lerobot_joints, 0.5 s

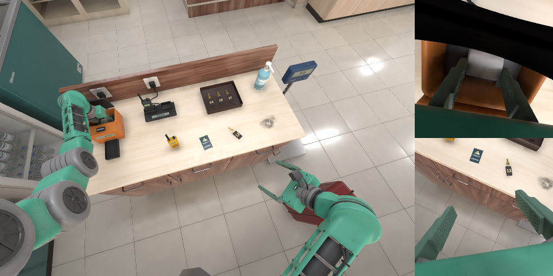R joints 2 -28 62 73 78 -117 131, 457 -98 294, 16 62 -77, 98 0 20, 104. L joints 69 19 22 38 27 -85 9, 221 776 67, 8 11 -99, 81 -59 0, 54. Torso joints 559. Base. Camera 245 35 877, 30 23 -93, 61 -79 0
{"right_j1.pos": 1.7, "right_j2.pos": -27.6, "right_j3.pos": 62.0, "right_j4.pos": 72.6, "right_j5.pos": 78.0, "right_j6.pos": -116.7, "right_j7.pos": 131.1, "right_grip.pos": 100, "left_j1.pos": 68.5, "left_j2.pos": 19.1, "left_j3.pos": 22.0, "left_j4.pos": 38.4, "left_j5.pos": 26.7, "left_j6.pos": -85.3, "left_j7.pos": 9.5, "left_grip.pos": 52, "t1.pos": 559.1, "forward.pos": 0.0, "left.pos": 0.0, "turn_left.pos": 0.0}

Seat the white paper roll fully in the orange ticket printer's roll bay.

{"right_j1.pos": 1.7, "right_j2.pos": -27.7, "right_j3.pos": 62.0, "right_j4.pos": 72.6, "right_j5.pos": 78.1, "right_j6.pos": -116.8, "right_j7.pos": 131.1, "right_grip.pos": 100, "left_j1.pos": 68.6, "left_j2.pos": 20.3, "left_j3.pos": 20.7, "left_j4.pos": 37.2, "left_j5.pos": 26.3, "left_j6.pos": -83.6, "left_j7.pos": 8.6, "left_grip.pos": 42, "t1.pos": 559.0, "forward.pos": 0.0, "left.pos": 0.1, "turn_left.pos": 0.0}
